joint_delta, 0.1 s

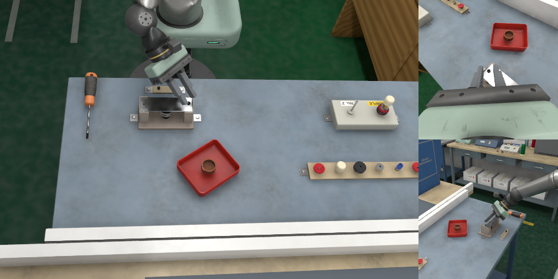R joints 19 10 1 117 62 47 76, 549 -9 92, 52 52 -68, 71 -71 0, 22. Torso joints 352. Base. Camera 1269 -106 1067, -51 13 -85, 7 99 10

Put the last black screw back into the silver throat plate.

R529465477529486541480500 B500500500
